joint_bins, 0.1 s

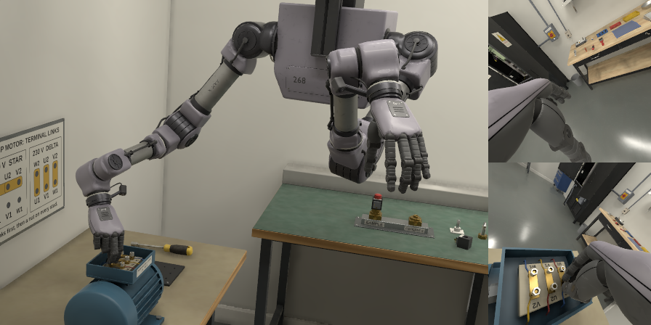R joints 1 35 82 70 -69 -70, 413 -420 215, -1 -1 -100, 54 84 -1, 1, tips 14 38 124, 21 54 126, 5 55 125, -11 40 60, -27 38 55. L joints 42 -13 102 -36 -110 20, 565 263 599, 0 0 -100, -80 -61 0, 96, tips 15 12 123, 26 -105 124, 5 -106 125, -16 -106 122, -40 -102 103. Torso joints 719. Base. Camera 1638 436 883, -89 -37 -26, -40 91 7

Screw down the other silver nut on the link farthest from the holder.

117 125 140 106 148 171 0 129 130 126 128 127 127 128 126 127 128 128 128 128 129 127 128 128 128 128 128 128 255 128 128 128 128 128 128 128 128 128 128 128 128 128 128 128 128 128 128 128
